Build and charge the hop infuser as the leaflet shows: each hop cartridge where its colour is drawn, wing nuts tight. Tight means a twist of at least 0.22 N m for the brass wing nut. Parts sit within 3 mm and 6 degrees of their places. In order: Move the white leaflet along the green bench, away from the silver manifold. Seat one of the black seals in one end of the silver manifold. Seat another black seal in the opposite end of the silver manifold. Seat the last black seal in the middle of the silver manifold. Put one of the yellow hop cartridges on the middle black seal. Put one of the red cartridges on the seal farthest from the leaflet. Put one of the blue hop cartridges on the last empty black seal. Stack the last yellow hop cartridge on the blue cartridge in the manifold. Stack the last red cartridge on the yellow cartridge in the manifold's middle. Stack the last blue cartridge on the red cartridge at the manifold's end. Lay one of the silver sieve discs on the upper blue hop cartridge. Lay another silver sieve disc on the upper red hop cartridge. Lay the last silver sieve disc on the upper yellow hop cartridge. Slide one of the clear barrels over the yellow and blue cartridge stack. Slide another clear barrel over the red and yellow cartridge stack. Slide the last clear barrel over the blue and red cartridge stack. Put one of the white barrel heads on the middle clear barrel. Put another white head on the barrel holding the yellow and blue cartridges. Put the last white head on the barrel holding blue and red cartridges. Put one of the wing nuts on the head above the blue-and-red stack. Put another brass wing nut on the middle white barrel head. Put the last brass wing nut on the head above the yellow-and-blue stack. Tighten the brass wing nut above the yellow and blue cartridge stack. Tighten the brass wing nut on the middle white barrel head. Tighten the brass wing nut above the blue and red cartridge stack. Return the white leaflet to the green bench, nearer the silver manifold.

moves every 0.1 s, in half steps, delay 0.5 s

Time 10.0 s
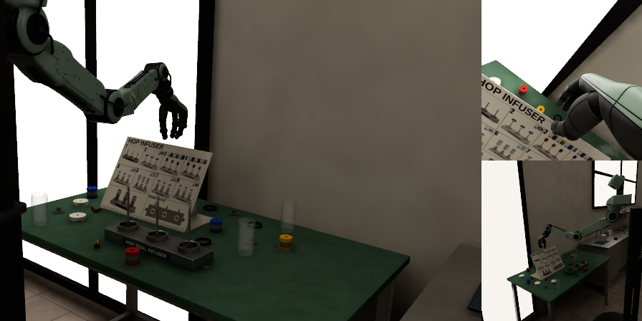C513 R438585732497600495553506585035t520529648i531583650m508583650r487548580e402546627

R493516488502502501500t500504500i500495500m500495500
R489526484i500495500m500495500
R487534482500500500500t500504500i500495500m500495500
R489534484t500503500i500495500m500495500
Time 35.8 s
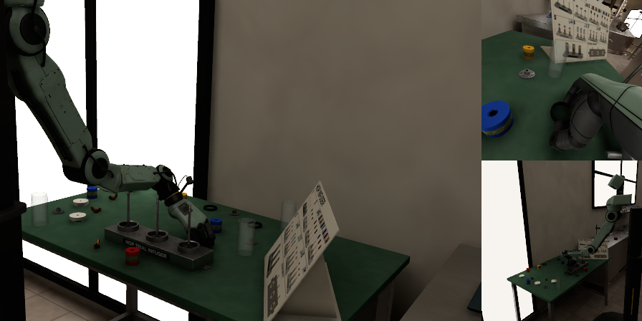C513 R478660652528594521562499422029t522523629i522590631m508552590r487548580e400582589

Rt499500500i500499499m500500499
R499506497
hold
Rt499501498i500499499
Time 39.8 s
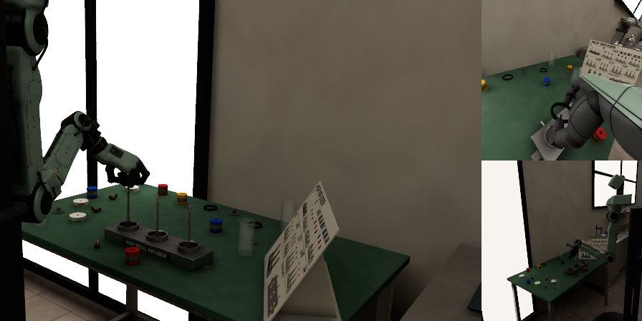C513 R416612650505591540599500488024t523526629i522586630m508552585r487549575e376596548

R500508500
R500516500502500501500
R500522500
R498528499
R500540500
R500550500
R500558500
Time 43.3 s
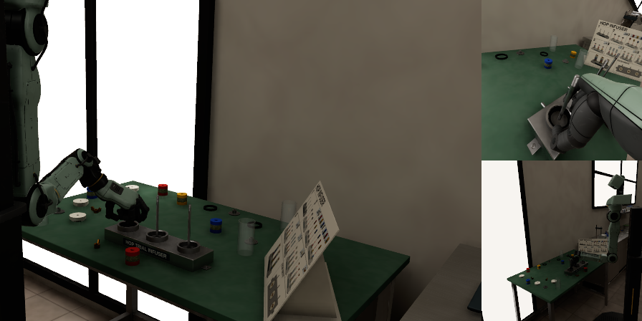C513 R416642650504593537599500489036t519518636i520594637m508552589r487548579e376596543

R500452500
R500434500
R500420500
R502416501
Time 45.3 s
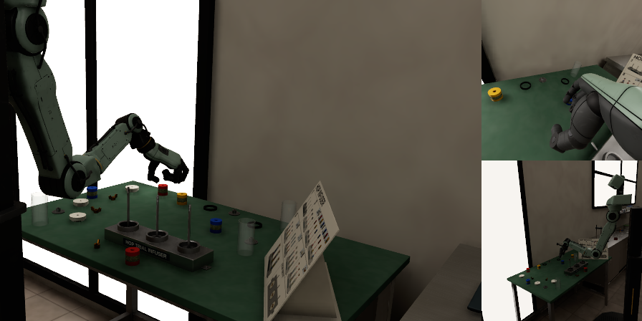C513 R445618685496594534599500510036t520518636i520594637m508552589r487548579e388589579

hold
hold
B501500500
B507500500
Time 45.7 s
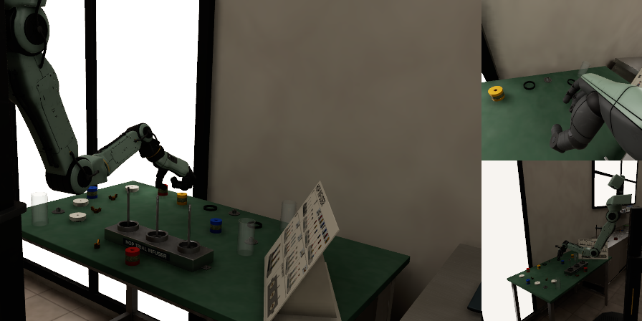C513 R449626690495594534599500515036t520518636i520594637m508552590r487548579e391587582

B519500500
B532500501
B543500501
B549500501
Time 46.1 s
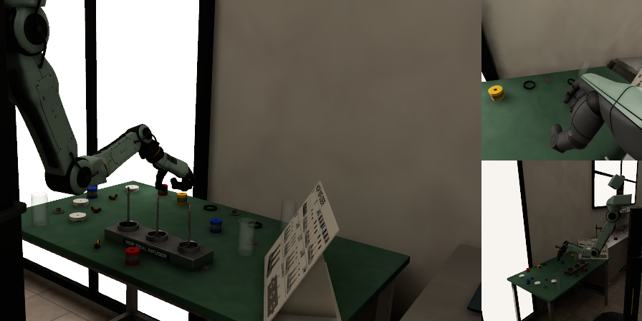C513 R449626690495594535599500515036t520518636i520594637m508552590r487548579e391587582

B551500501
B549500501
B544500500
B535500500
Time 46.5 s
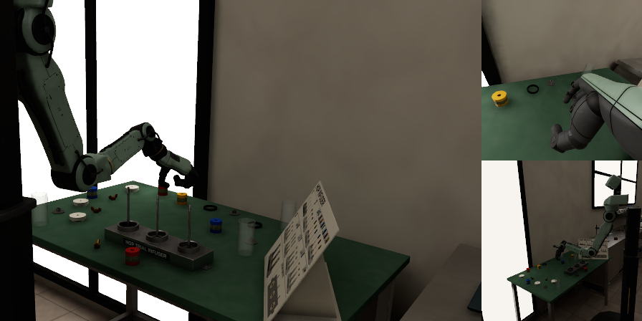C513 R452626702495594535599499515036t520518636i520594637m508552589r487548579e394587595

B522500500
B509500500
hold
hold
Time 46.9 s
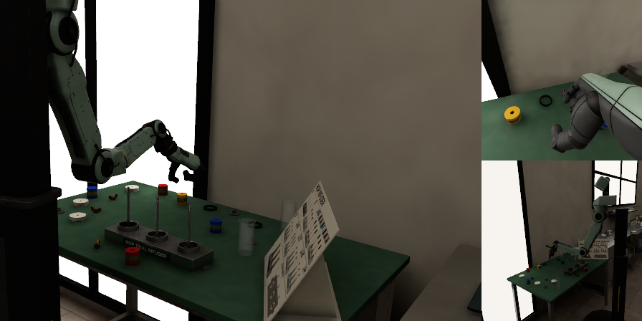C513 R457626721495594535599500515036t520518636i520594637m508552589r487548579e399587611

hold
hold
hold
hold
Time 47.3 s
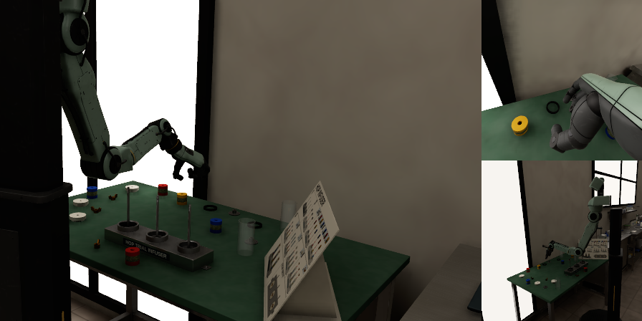C513 R459626729495594534599500515036t520518636i520594637m508552589r487548579e401587621

hold
hold
hold
R510508506500498500500
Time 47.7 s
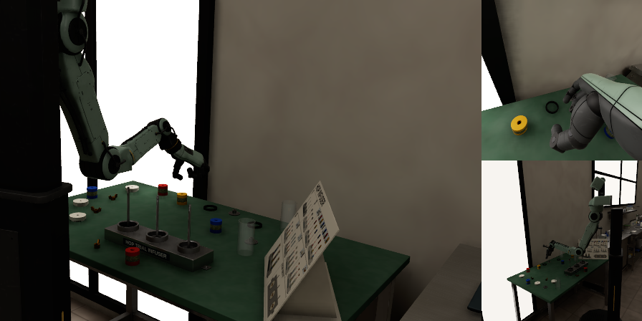C513 R459626729495594535599500515036t520518636i520594637m508552590r487548579e401587621

R521514511500494500500
R538526522500488500500
R553538532500484500500
R558548535500482500500
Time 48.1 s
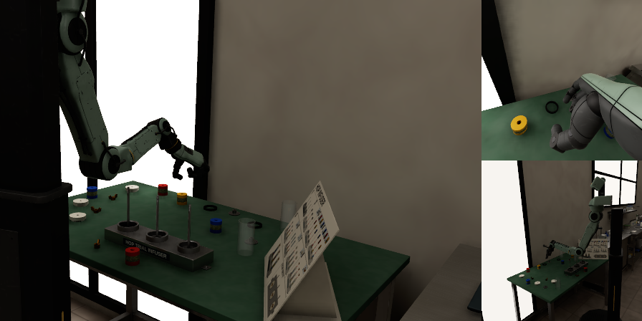C513 R459626729495594535599500515036t520518636i520594637m508552589r487548579e401587621

R557554537500482500500
R549558531500482500500
R538560522501484498500
R525556513501488498500
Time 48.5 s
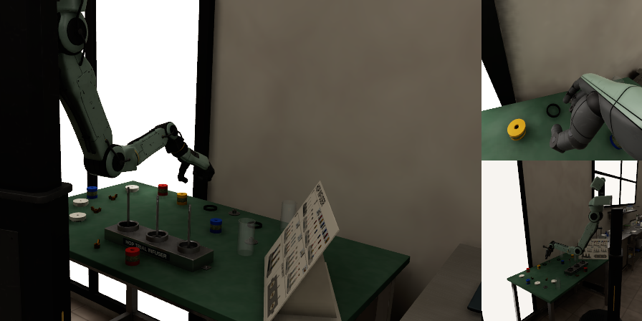C513 R466632734492594534597500524036t520518636i520594637m508552589r487548579e406584625

R511540505501492498500
R502526501
hold
hold
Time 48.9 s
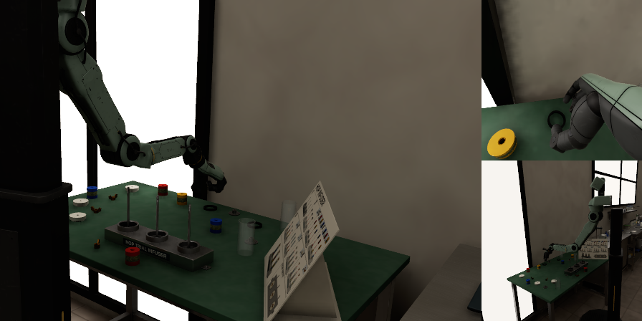C513 R476643740487594532593501536036t520518636i520594637m508552590r487548579e414579632

hold
hold
hold
R500512500
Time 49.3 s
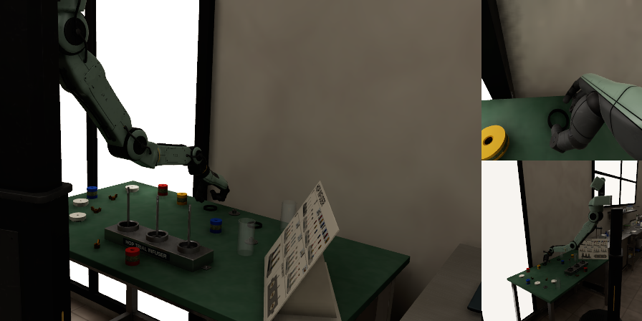C513 R478651741486594531592500540036t520518636i520594637m508552590r487548579e418574636

R500524500
R500530500
R502528501
R500522500
R500512500
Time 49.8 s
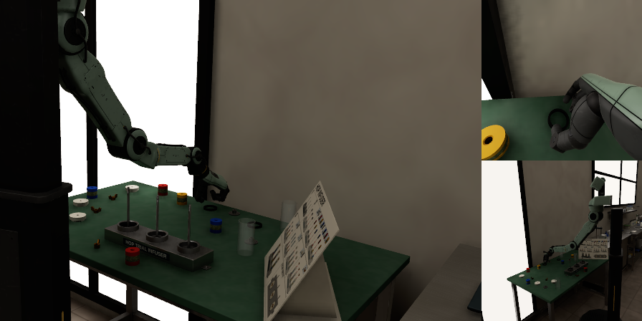C513 R478651741487594531592500540036t520518636i520594637m508552590r487548579e418575636

hold
R500506500t499500500
hold
hold
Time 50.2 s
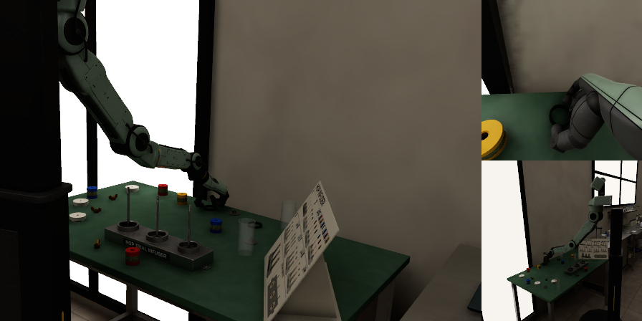C513 R479658741487594531592500540036t520518636i520594637m508552590r487548579e420571639

R498510499t500502497i501498497
R498512499t501505493i501495493
R501514498t501505494i501495494
R500510500t500503498i500501500
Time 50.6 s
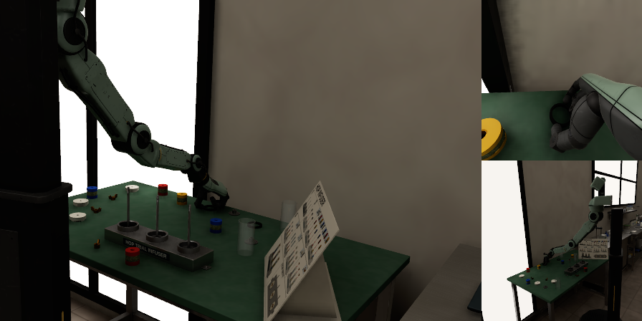C513 R479658741487594531592500540036t521519635i520594637m508552590r487548579e420571640

R500506500t499499503i500499502m500500499r500500499
Rm500500497r500500498
R499508497499500502500t499500501i500499500m500500496r500500497
Ri500499499r500501497
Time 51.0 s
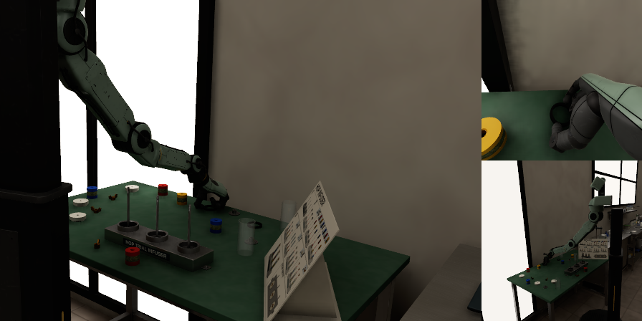C513 R478659741486594531592500540032t522521632i521592634m508552590r487548579e420571640

hold
hold
hold
hold
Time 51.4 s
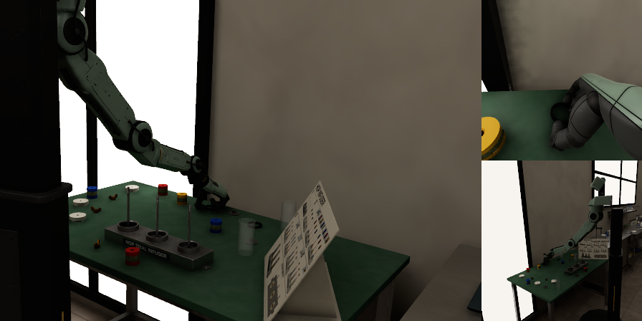C513 R479659742487594532592499540029t522523631i522590633m508552588r487548579e421570641

hold
R498506499
R498498499
R498488499
R498468499t499500500m500500499r500500499
R498452499
R500448500t500501499
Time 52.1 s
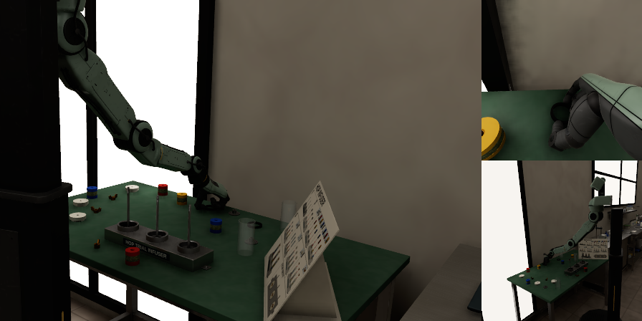C513 R479659742486594532592500540029t522523630i522589632m508552586r487549576e421569641

R500456500
R500476500
hold
hold
